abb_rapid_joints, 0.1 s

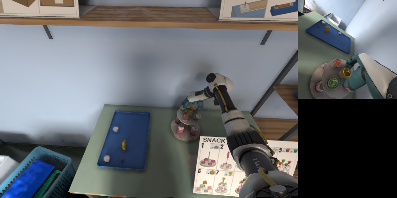R joints 32 40 66 68 -87 -65, 511 -452 193, 0 0 -100, 61 80 0, 38, tips 15 20 124, 23 74 125, 7 74 125, -10 40 66, -21 39 60. Torso joints 454. Base. Head -20 43. Camera 81 -35 801, 68 -25 -69, -35 -94 0
MoveAbsJ [31.7,39.7,66.3,67.7,-86.7,-65.3], vmax, fine, tool0;
g_MoveTo 38.3;
Set_thumb [14.9,20.4,124.2];
Set_index [23.3,73.8,125.3];
Set_middle [6.6,73.7,125.2];
Set_ring [-9.7,40.2,66.0];
Set_little [-21.0,38.9,59.6];
Set_torso [453.7];
Set_base [0.0,0.0,0.0];
Set_head [-20.2,43.1];

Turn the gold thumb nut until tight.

MoveAbsJ [38.4,37.7,57.4,66.1,-94.0,-78.2], vmax, fine, tool0;
g_MoveTo 37.9;
Set_thumb [15.0,20.5,124.2];
Set_middle [6.6,72.9,125.1];
Set_ring [-9.8,40.4,65.4];
Set_little [-20.7,38.9,59.6];
Set_base [-0.1,0.0,0.0];
